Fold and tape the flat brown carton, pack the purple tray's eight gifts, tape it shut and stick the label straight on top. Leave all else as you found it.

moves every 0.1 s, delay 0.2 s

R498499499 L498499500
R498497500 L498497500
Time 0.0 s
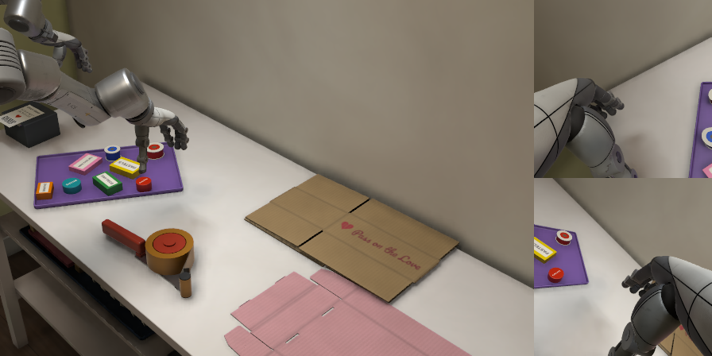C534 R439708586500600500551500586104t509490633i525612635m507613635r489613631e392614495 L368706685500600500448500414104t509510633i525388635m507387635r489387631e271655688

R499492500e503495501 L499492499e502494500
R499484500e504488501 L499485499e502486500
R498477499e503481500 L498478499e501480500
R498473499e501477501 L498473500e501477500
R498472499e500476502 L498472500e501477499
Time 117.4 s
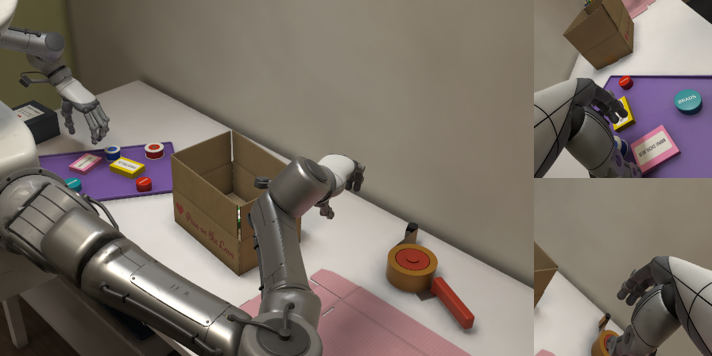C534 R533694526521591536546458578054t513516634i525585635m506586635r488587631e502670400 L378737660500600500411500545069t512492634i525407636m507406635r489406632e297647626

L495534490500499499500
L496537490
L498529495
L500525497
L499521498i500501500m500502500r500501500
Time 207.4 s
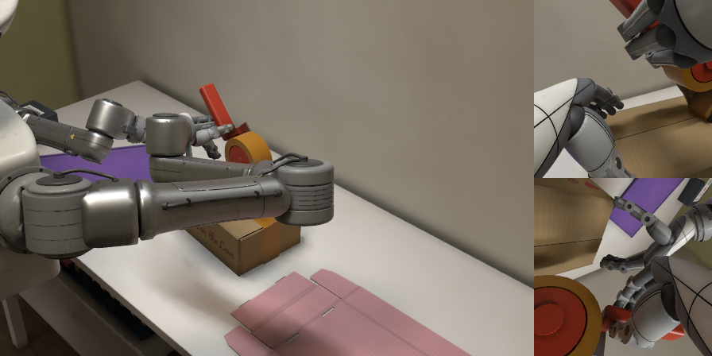C534 R474694593578514560441546566017t515531634i525562634m506567636r489571632e513665491 L452724598552584485427535442104t508513631i525384633m507384633r489384629e326709623

R477503527t504541482i498493497 L474540470531497497500e481540458
R473503529t504541482 L486530474521499498500e491528469
R471502530t504541482 L503515477
R472502530503500503500t504541482r499488495 L514505480
R473502530504500504500t504541482 L516502481
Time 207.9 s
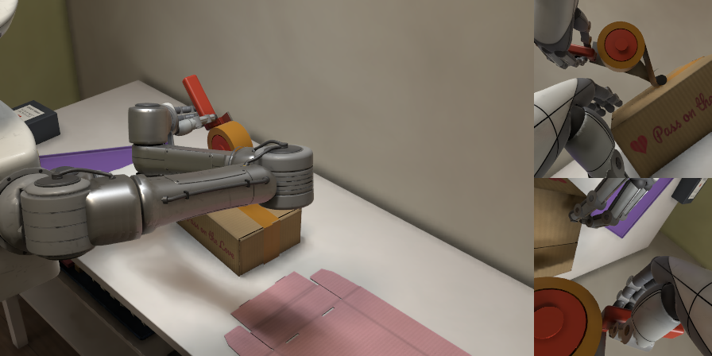C534 R462694607578514561440545566018t515531634i524562634m507567636r490572632e503667509 L441740585557576530433565464104t508515630i525382632m507382632r489381628e322729605

R473502529t505541482i499493498e476508527 L515500482
R473501529t505541482e475505526 L513499484
R474501527t505541482r498488496e476505523 L512499487
R477501525504500504500t505541482e477510519 L513499490
R481501521t505541482e481508515 L515499496
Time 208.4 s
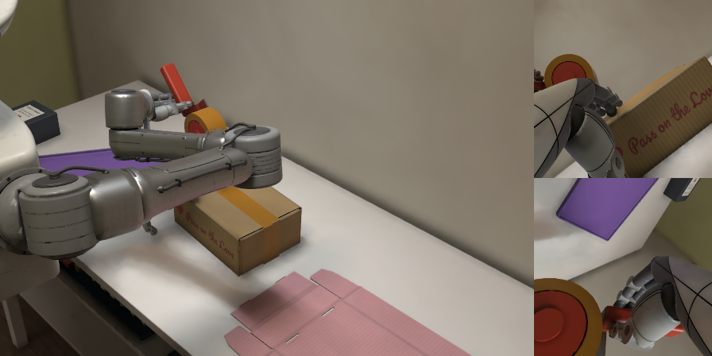C534 R448694623578515560440544567018t515530634i524562634m507567636r490573632e489668525 L449741576557577530432564464104t508515630i525382632m507382632r489381628e332736599

R485501517502499502500t505541482 L518499501
R492501509497499498500t505541482 L522500509e520497507
R499500501492500494500t505541482r499488495 L525500516e520493512
R504495495488500489500t503535484i498481493m500487494r500493498 L523501518e516492511
R507491491484500486500t502531485i498474490m500484493r500494498 L518501514e511494508
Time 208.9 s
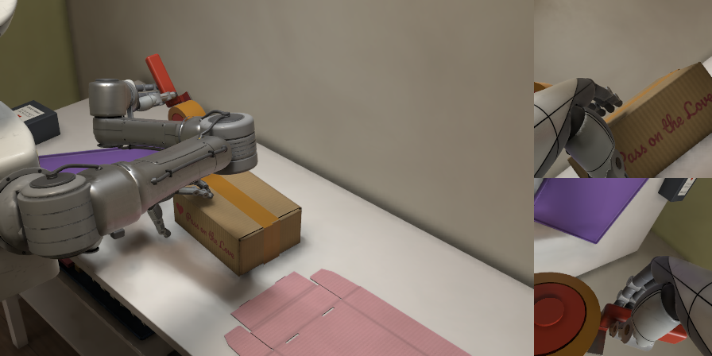C534 R440695632578515560441548565016t517538633i524572637m506568636r488566630e481665532 L458741578557577530432564464104t508515630i525382632m507382632r489381628e342736601

R504492491488500490500t502531485 L509504507e505497503
Rt502531485i498476491r500493497 L502509501e500500499
Rt502532485i498478492 L500511499e498501498
R501498499t502532485m500485494 L500511499
Rt502533485r501494498 L500507498
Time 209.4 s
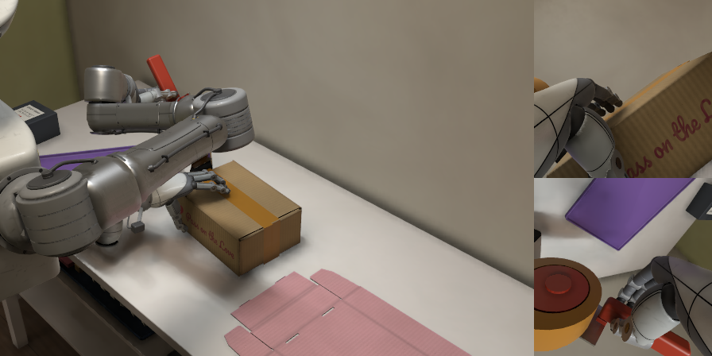C534 R442693630580514558449566555016t516537633i525569636m506568636r488567630e480657534 L465744583557577530432564464104t508515630i525382632m507382632r489381628e344735602

R501498498499500499500t502532485 Lm500502501
Rt502532485 Li500504501
Rt501532485r500494498 Lm500504502
Rt501532485m500485493 Li500505502m500505502
Rt501532485 Li500506502m500506502r500501500
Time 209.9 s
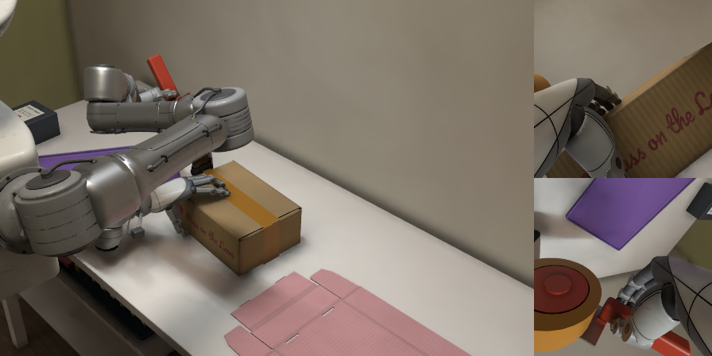C534 R442693630581514558449567555016t516537633i525569636m506568636r489567630e480657534 L465746583558576530433565465104t508515630i525379631m506379631r489381628e343736601

Rt501532485 Lm500506502
R501498497t501532485 Li500506502m500507502r500502501
Rt501532485 Li500507503
Rt501532485 L500503499r500501500
Rt501532485 Li500507503m500508503
Rt501532485 Li500507503
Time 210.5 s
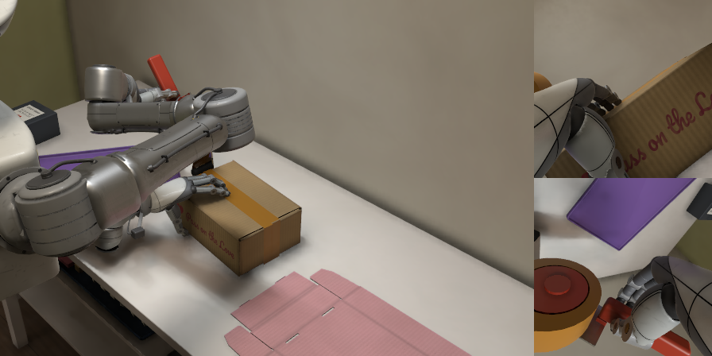C534 R443693629581514558449567555016t516537633i525569636m507568636r488567630e480656534 L465745583558575530433566465104t508515630i525380631m506380632r489381629e343736601

R499499501498500500500t500532485 Li500508503
R495501511492500502500t500532485 Lm501508502
R493505518486499503500t500532485 L500505499m501509502r500499500
R496514511488499501500t500532485 Li500508502
R501522498492500498500t500532485
R506526491490500493500t500532485
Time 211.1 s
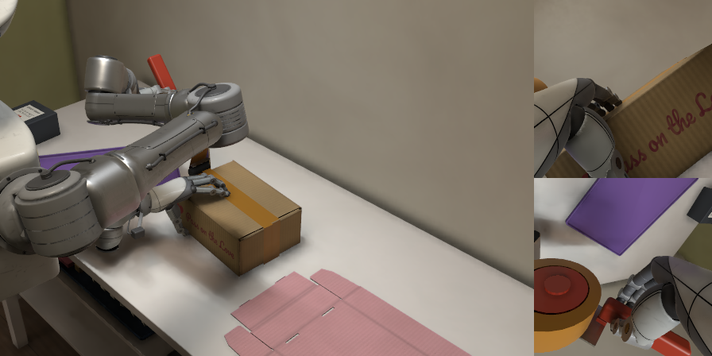C534 R441697635580524555447572545016t516537633i525569636m507568635r488567630e475655537 L465745583559575530434566465104t508515630i525381632m507380632r489381628e343736601

R507524490486500488500t500532485r500495499 Li499509503m500510502
R505516492484500486500t500533485i498477491 L500505499m500510502
R507511494484500487500t504535484i499476491m500489496r500500501
R505498496488501491500t504535484i499474490r500500501 Li499510503
R505492495492501494500t504535484i500474490m500490496r500499500 Lm499511502
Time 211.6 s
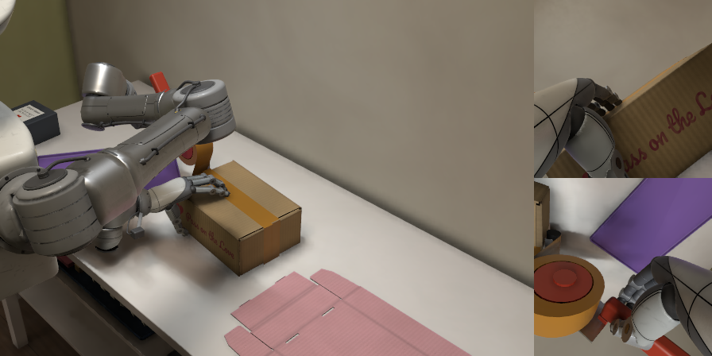C534 R442706632583522552459586530016t516536633i522571636m506566634r488562629e469654541 L465745583559575530434566465104t508515630i525381631m507380632r489381628e343736601

R506484495t504534484 Li499510503
R505477496496500496500t503532485m500488495r500498500
R503473497t503531485m500486494 Lm500511502
R502474497498500497500t503530486
R501483498502501501500t502531485m501486495r500497499
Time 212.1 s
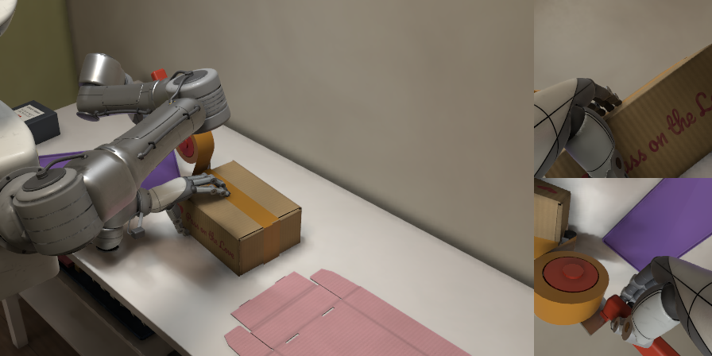C534 R443700631584522550462589524017t517539633i521575636m505568635r488562630e468649541 L465745583559575531434566465104t508515630i525382632m506381632r489381628e343736601

R501490500507501505500t502531485 Li499510503
R498492503512500509500t502531485
R495487505514500511500t502531485i499470489 L500503499t500499501i500504501m500505501r500502501
R495476505511500508500t502533485i498473490e506495496 L499493499t500496503i500501500m500501500r500505503
R497465502506500504500t503534484i497476491m499488495r500494498e503484497 L494484499t501492504i501500500r500509503e502495507
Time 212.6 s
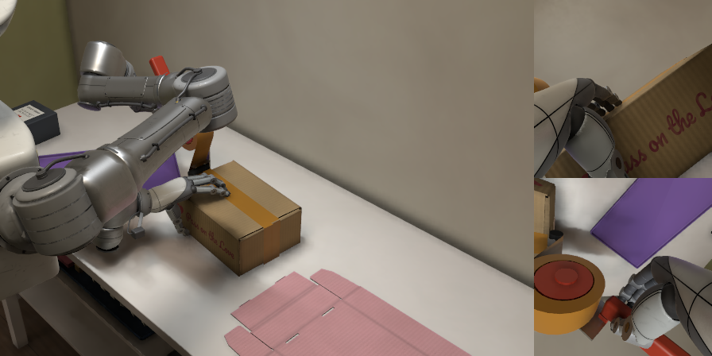C534 R442693633581525554450577540016t516536633i525570636m507567635r488564631e474651538 L465745583559575530434566465104t508515630i524382632m506381632r489381628e343736601

R502457495504500502500t503534484 L472478500t501490503i500498499m500499500r500511502e481489509
R508454486505500503500t503535484 L451478502t502489501r500511501e457483511
R516457475506500504500t503535484m500488495 L443481508500501500500t501491500r500510500e444477515
R525463468507500505500t503534484 L447483517501503499500t501497500i500499500r500510500e440466519
R533472461508500506500t503534484 L456486532502506498500t500499500i500499500r500511500e435449525
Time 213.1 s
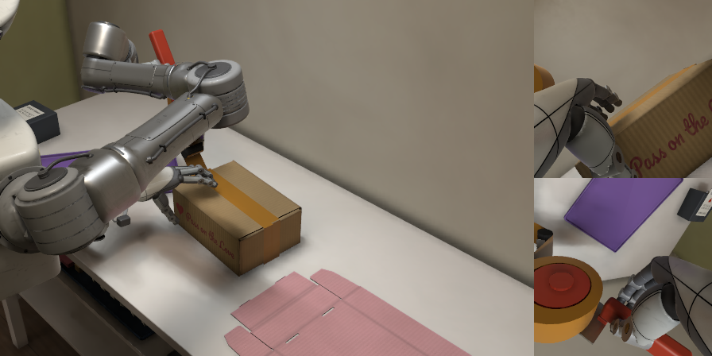C534 R443675631579525556444569547016t516536633i524570636m506566635r488563631e482642532 L451737584557576529432564464104t510503634i525381631m506382632r489395631e329730606

R537480457508500506500t503534484 L463488545502508497500t501497500r500511500e435435525
R538488455507501506500t503535484 L467490553502509496500t501493500r500511500e439430518
R537493455507501506500t503535484r501494498 L468490555502509496500t502490500r500505500e446438506
R534495458507501505500t503535484 L470490552502508496500t502490500r500503500e455454495
R530496462506501505500t503535484 L474491547502508496500t502491500e463477484
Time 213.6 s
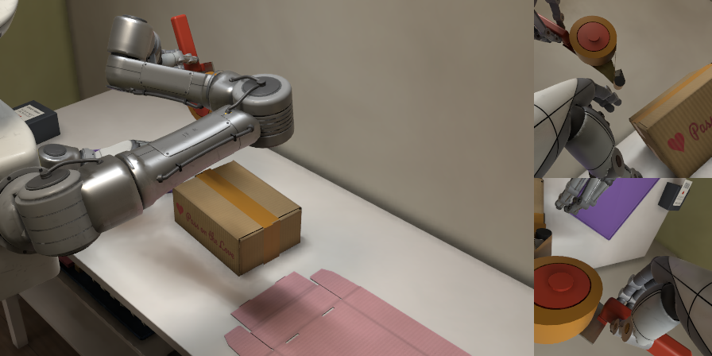C534 R460664611575526560437554555016t516536634i524569636m506566635r488563631e504645508 L431730605565573524432569475099t511496634i525380631m506381632r489412631e297698616

R520497474t503534484 L481496533501505498500t499500500i500504501m500502500r500475500e477495483
R509499488501500501500t503535484r500493497 L490502515t500490500i500511504m500507502r500476500e491503491
Rt503535484 Lt500501500i500503501m500502501r500504499
Rt503535484 Lt500497500i500502503m500504503r500509499
R499499499500501499500t503535484 Li500503502m500505502r500509499
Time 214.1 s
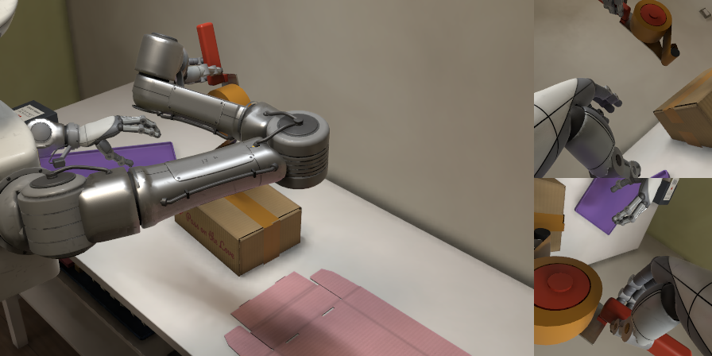C534 R471663598573526563433546559016t516536634i524569636m506566635r489563631e512649495 L421728622569570519433572482081t513484634i525387633m506386633r489395632e286693611

Rt503535484 L500498498i500508502m500509501r500502500
Rt503535484 Lt500499500i500510501m500511500r500505500
Rt503535484 L500497498i500509500m500511500r500505500
Rt503535484 L500497497i500509500m500511500r500505500
Rt503535484 Li500509500m500511500r500505500
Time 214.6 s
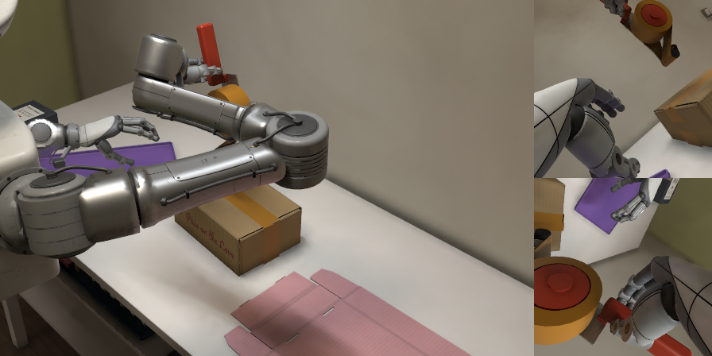C534 R470663598574526562434546560016t516536634i524569636m506566635r489563631e512649495 L422728622569570519433572482071t513484634i525397635m506398635r489408631e286692611

Rt503535484 Li500510500m500511500
Rt503535484 Li500511500m500505500
Rt503535484 Li500506500m500505500
Rt503535484i498477491 Li500505500m500504500
R498496497t503533485i498478492m500489495 L496499499501499499500t500490499i500505500r500503500
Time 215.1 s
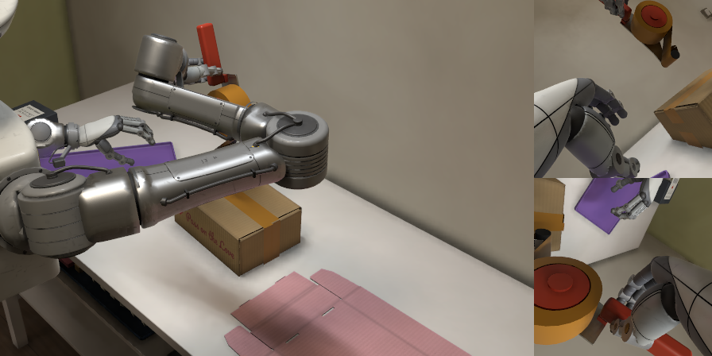C534 R470663598574526562434546560016t516536634i524569636m506566635r489563631e512649495 L422727622569570519433572482057t513484634i525411635m506411635r489413631e286692611

R488485492t503531487i498479493m500490496 L478503497502493496500t500499500i500503500
R476474485t502529488i498480493r500494497 L457507496504487493500t501497500i500505500m500504500r500506500e469500468
R467472481t502528488i499481493 L445508495505484491500t500497500i500506500m500507500r500508500
R466480480t502527489m500491496r500495498 L444508495505484491500t501492500i500509500m500509500r500510500
R467495481t502527489 L446510496505483491500t502490500i500511500m501510500r500511500
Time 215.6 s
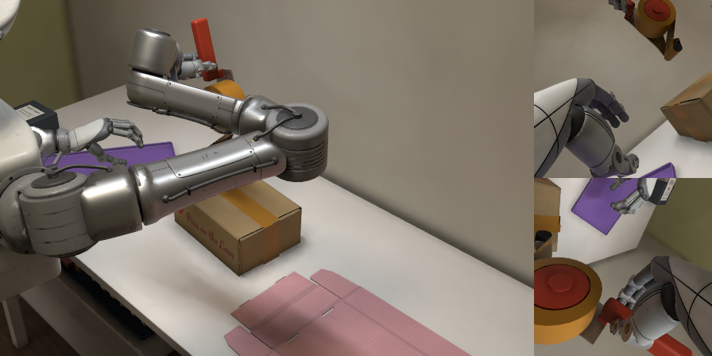C534 R462655594574525562434546560016t516535634i523569636m507566635r489563630e510642498 L407729622571562532442578476045t514479634i524418635m506418635r489419631e275691600

R467508482498499500500t502527489i499483494r500496498 L447511497506483491500t500497500i500504500m501504500r500503500
R466523483490495501500t502527490m499492497r500495498 L447511496506483491500t500491498i500505499m500503499r500503500
R465534485482491502500t502526490 L450509496505484492500t500501500i500501500m500501500r500502500
R465546486479488503500t503526490 L468505497503490495500t500498500i500503500m500504500
R467555487478487504500t503526490i498484495 L488502498501496498500t500500501i500502501
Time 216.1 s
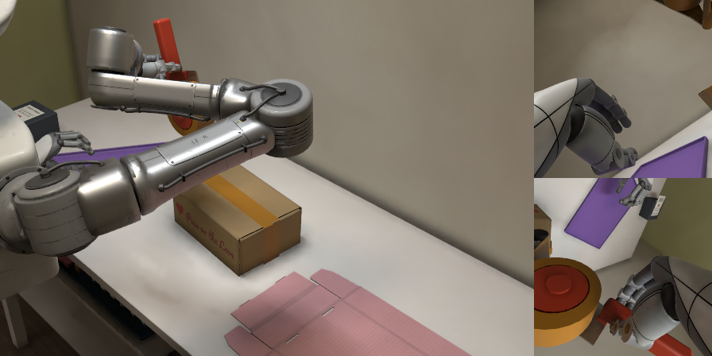C534 R444663585569535563430552549017t516534634i525569636m507566635r489563630e504640507 L379734622567547558464588469025t515469633i524428635m507426635r489429631e262691580

R471565489477487504500t503526490 Lt500495499i500503499m500501499
R474569490478488504500t503526490 Lt501483496i499509498m500504499
R475572490478487504500t503526490r500496498 Lt500500501i501500500m500501500
R478571491478487503500t503526490 Lt499498500i500501500
R484567493478487503500t503526490 Lt498508502i501496501m500499501
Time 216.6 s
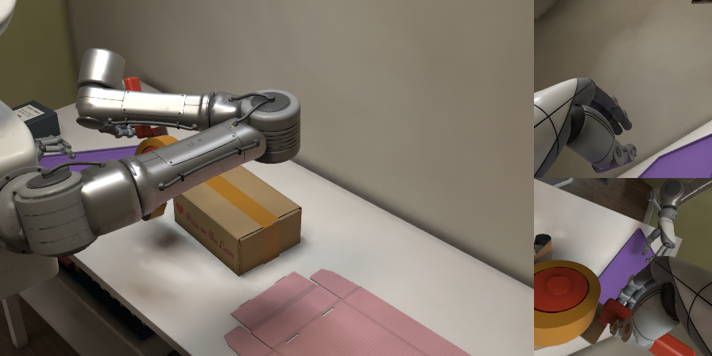C534 R429694581553561559420558513017t516535634i524569636m506566635r489563630e500654515 L376735622565546560467589469012t517461632i524435634m507431634r489430631e261691577

R489560496478487504500t503526490r500497499 Li500498501
R493550498478487504500t503526490r500498499 L500499499
R496540497477488503500t503526490e486515513
R500531494478488503500t503527490e487511512
R503525492478488504500t504527489i498486495m500493497e488508511
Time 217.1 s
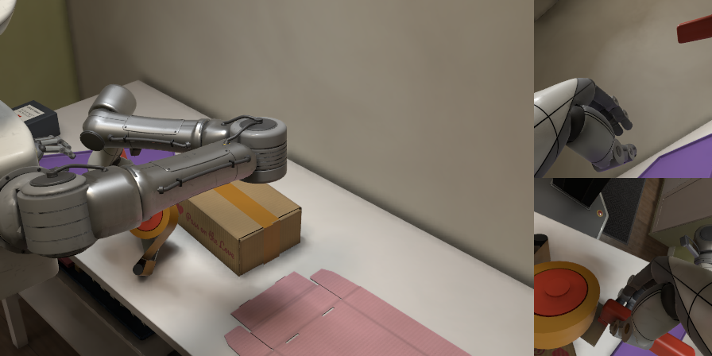C534 R422730578535586538418548468017t516534634i524568636m507566635r489564630e494665521 L376735622565546560467589469021t516468634i525431636m507430635r489430631e261691577

R506523490479487504500t504527489e487509511
R505523489479487503500t504528489e485510512
R505523488479488503500t504528489
R505523488479488503500t504528490
R506524488479487503500t504528490m499493498
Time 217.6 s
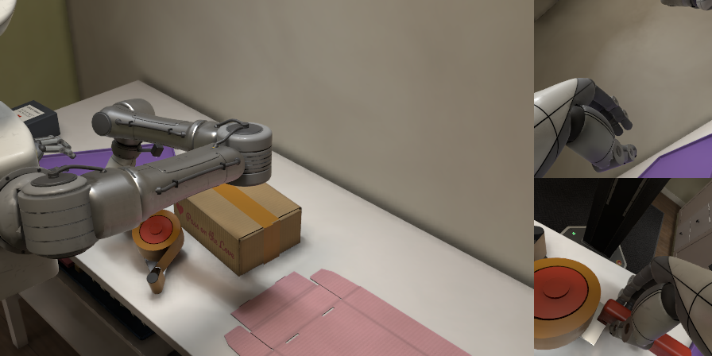C534 R424743573524596511426526438017t516534634i524567635m507566635r489564630e487671527 L376735621565546560467589469021t516468634i525431636m507430635r489430631e261692577

R506523488481488503500t503521493i500490497m499495499r500498499
R503514492488493501500t501508498i500497499m500498500r500499500
R501504496496497500500t500500499i500501500m501500500r500501500
Rm501501500
Rt500500499i500501500r500501500
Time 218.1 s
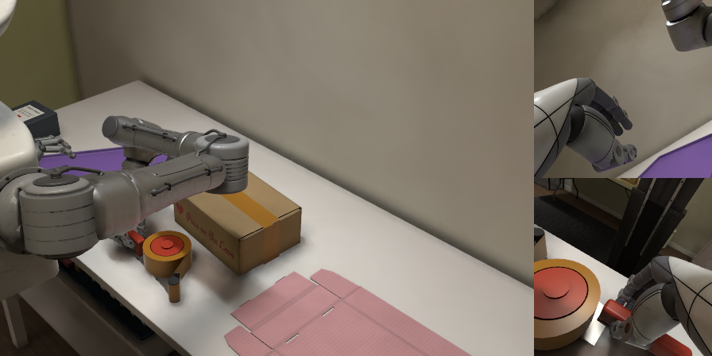C534 R426753567519597484437500422018t516533634i524568636m507566635r489564630e478679531 L376735622565546560467589469021t516468634i525431636m507430635r489430631e261692577

Rt500500499m500502500r500502500
Rt500498500i500503500m500503499r500504500
Rt499494500i500507499m499508499r500508501
Rt499491500i500510499m499510500r500511501
Rt498490500i501510500m499511501r500512501
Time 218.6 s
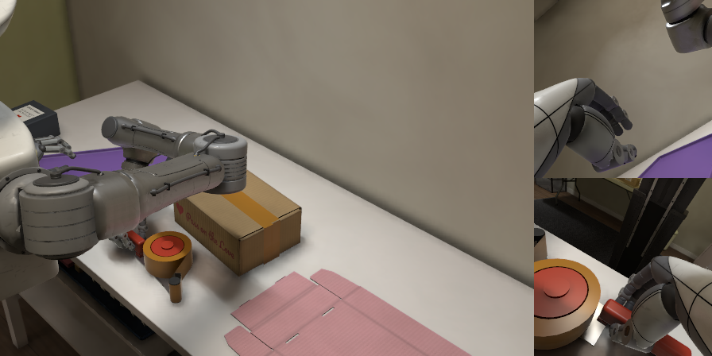C534 R426753567519597485438500422026t515529634i524572635m507571634r489569630e478679531 L376735622565546560467589469021t516468634i525431636m507430635r489430631e261692577

Rt499494501i501505501r500509501
Rt499497500r500505500
R499497499
R499482499
R500467499
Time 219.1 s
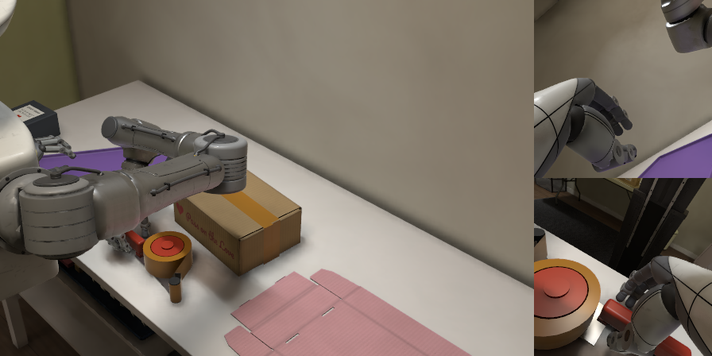C534 R426753567519597485438500422045t514520634i525581636m506581635r489581631e478679531 L376735622565546560467589469021t516468634i525431636m507430635r489430631e261692577

R500458498e506475502
R500461498e505475502
R500474499
hold
hold
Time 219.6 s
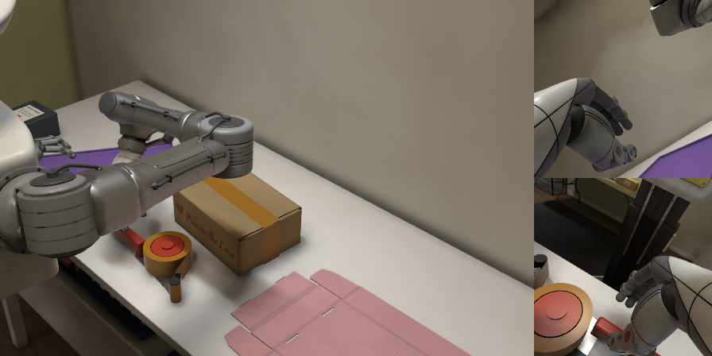C534 R426736567519597486438501422045t514520634i525581636m506581635r489582631e481668532 L376735621565546560467589469021t516468634i525431636m507430635r489430631e261692577

hold
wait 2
L500500499
L500500500
hold
hold
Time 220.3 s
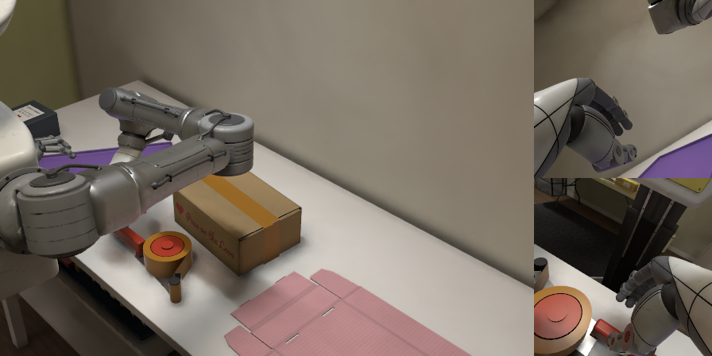C534 R426736567519597485438500422045t514520634i525581636m506581635r489582631e481668532 L376735622565546560467589469021t516468634i525431636m507430635r489430631e261692578

R500499498
hold
R512491499501507499500t501504501i500495500m500497500r500497500
R534478499502518497500t501505501i500494500m500495500r500495500
R553470498503527497500t501505500i500494499
R560472497504530497500t501506500i500495500m500495500r500496500e543476460
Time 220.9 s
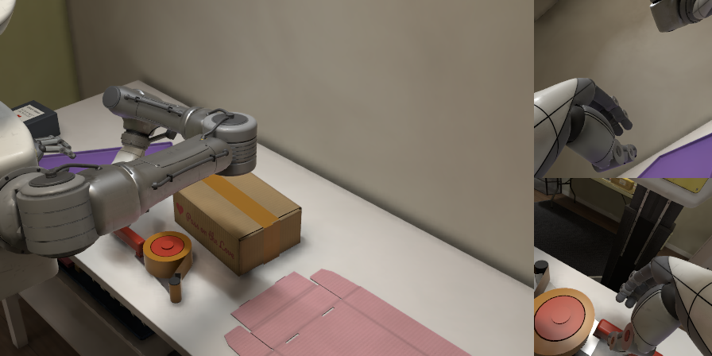C534 R432732567520597484429503429039t514523634i525577636m506579635r489579631e487665527 L376735622566546560467589469021t516468634i525431636m507430635r489430631e261692578

R562478496503531496500t500502500i500499500m500498500r500495500
R563483496503531495500t500507498i500496499
R564487494503531496500t500501500i500499500m500499500r500500501
R565489493503531496500t500504500i500497500r500499500
R566490493504531496500t500510498i499494499m500497499e523488457
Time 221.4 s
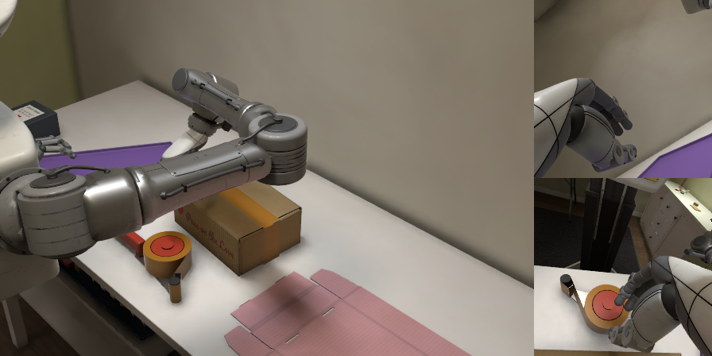C534 R464721565516597480403511478027t515530633i525571635m506575635r489573631e507656504 L376735622565546560467589469021t516468634i525431636m507430635r489430631e261692578

R566490494504531495500t500499500i500501500m500499500r500499500
R566489494504531495500t499497500m500499500
R565489493503531495500
R565489493503531495500i500501500e508489469
R565489493504531495500e507490474
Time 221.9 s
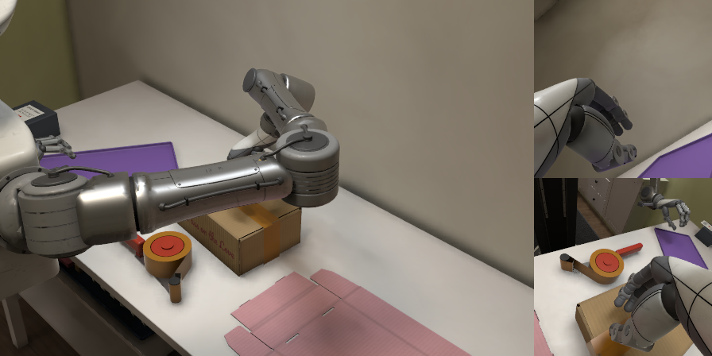C534 R499716562511597478408519536026t515530634i525572635m506573635r489573632e517651482 L376735622566546560467589469021t516468634i525431636m507430635r489430631e261691578

R566489493504531495500e505492476
R566488493504531495500e504494481
R550492494503524496500e502497487
R525495497502512498500e501498496
hold
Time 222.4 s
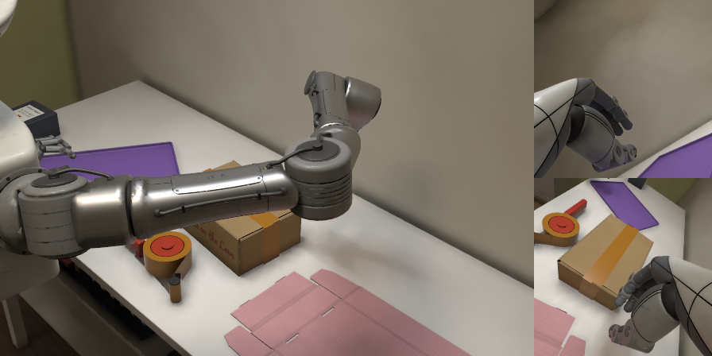C534 R532710559506598479441521578027t515529634i525572635m506573635r489573632e519647470 L376735622565546560467589469021t516468634i525431636m507430635r489430631e261691578

hold
hold
hold
hold
R499500499
hold
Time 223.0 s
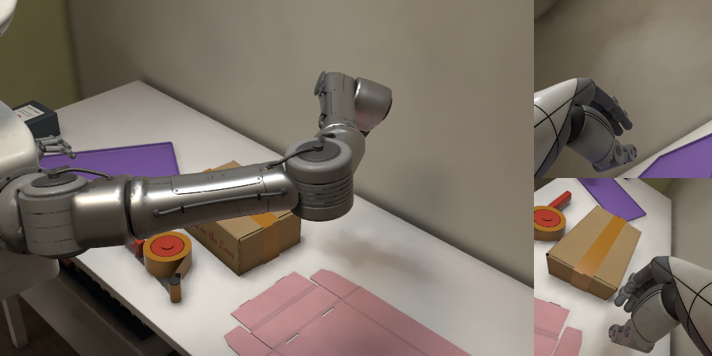C534 R533710559506598479443521580027t515529634i525572635m506573635r489573632e519646470 L376735622565546560467589469021t516468634i525431636m507430635r489430631e261691578

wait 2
B499502500
B497510501
B494521503
R497498501500500499500 B491532505
B487542507
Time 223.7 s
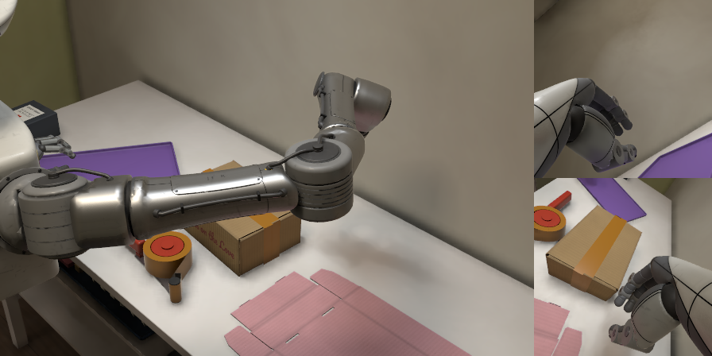C534 R531711560506598479443520580027t515529634i525572635m506573635r489573632e516646472 L374735623565546561466589469021t516468634i525431636m507430635r489430631e257691580

B485550508
B483556508
B481561509
B480565510
B480566510
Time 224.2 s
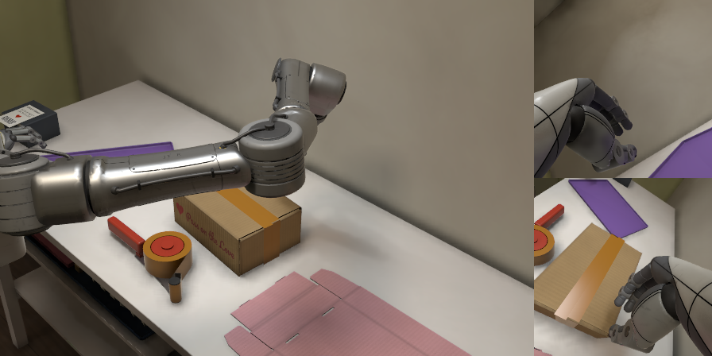C534 R507711580507598479441521578027t515529634i525572635m506573635r489573632e493646492 L349735637564546562467589468021t516468634i525431636m507430635r489430631e231691592

B481564510
B481561509
B483557508
B485550507
B487541507
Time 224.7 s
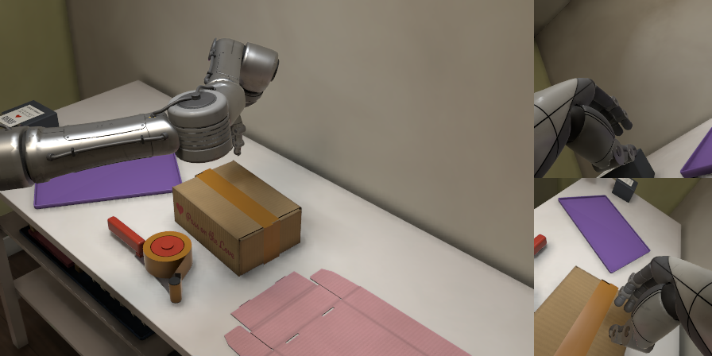C534 R474711604508598479438521576027t515529634i525572635m506573635r489573632e464646515 L313735656562546564469589467021t516468634i525431636m507430635r489430631e199691606

B490531505
B494521503
B497510502
hold
hold
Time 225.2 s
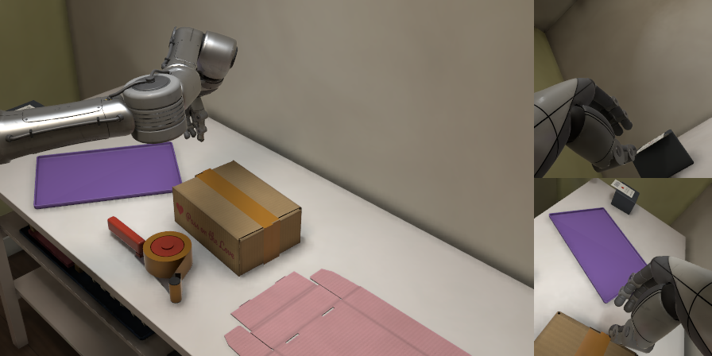C534 R456710616509598480437521575027t515529634i525572635m506573635r489573632e450647525 L295735665560546565469589466021t516468634i525431636m507430635r489430631e184692611

hold
hold
R497498500
hold
hold
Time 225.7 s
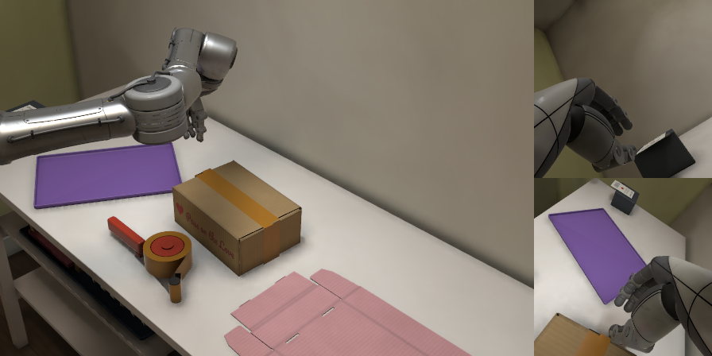C534 R457711615508598480437521575027t515529634i525572635m506573635r489573632e450646525 L295735665560546566469589466021t516468634i525431636m507430635r489430631e184691611

hold
L513506512
L525514526500499500500
L531517534
L530515533500499500500
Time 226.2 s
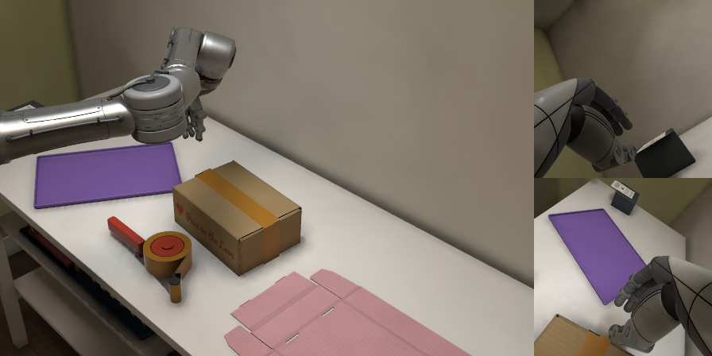C534 R457710615508598480437521575027t515529634i525572635m506573635r489573632e450646525 L299737668560545566470589466021t516468634i525431636m507430635r489430631e188698614

L527509529
L523503524
L519499519500500501500
L515498516
L508499509
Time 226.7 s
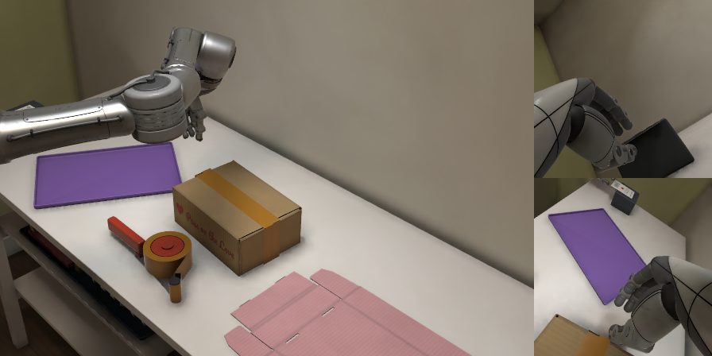C534 R457711616508598480437521575027t515529634i525572635m506573635r489573632e450646525 L314742685559545566470589466021t516468634i525431636m507430635r489430631e199711622

hold
L500499499
Lt500499500i500503500m500502500r499502500
Lt501496500i500506500m500505500r499505500
Lr500505500
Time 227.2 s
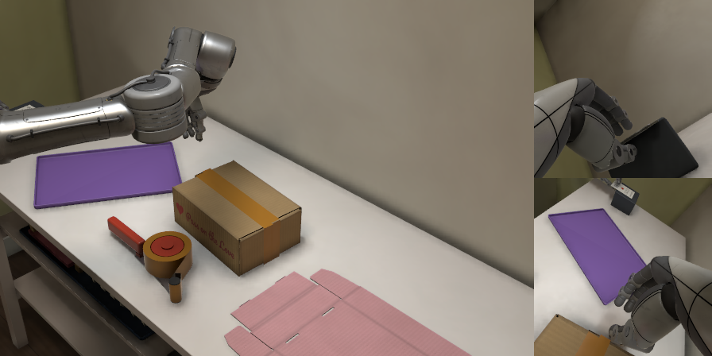C534 R456711615508598480437521575027t515529634i525572635m506573635r489573632e450646525 L316742688559546567470589466021t516468634i525431636m507430635r489430631e201712623

Lt501496500i500506500m500505500r500505500
Lt501497500i500506500m500505500r500505500
Lt501497500i500506500m500505500r500505500
Lt501497501i500507500m500505500r500505500
Lt501497501m500505500r500506500
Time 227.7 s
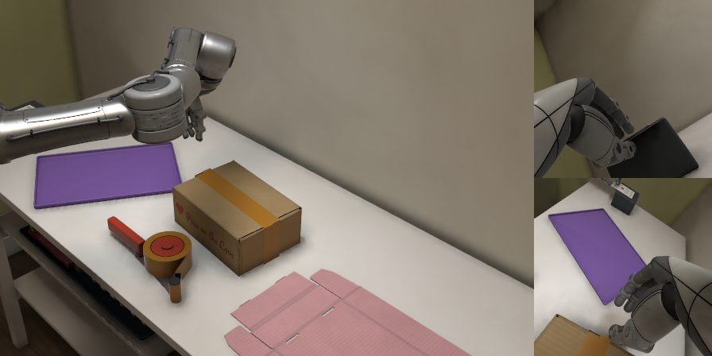C534 R457711615508598480437521575027t515529634i525572635m506573635r489573632e450646525 L316742688559546567470589466008t516462634i525440636m507438635r488438632e201712623

Lt501496500i500502499m500505500
Li499505498m500501499r500505500
Lt501489496i498508497m500501498r500505500
Lt502483493i498511496m499503497
L500500499t502481493m499504498r500504498
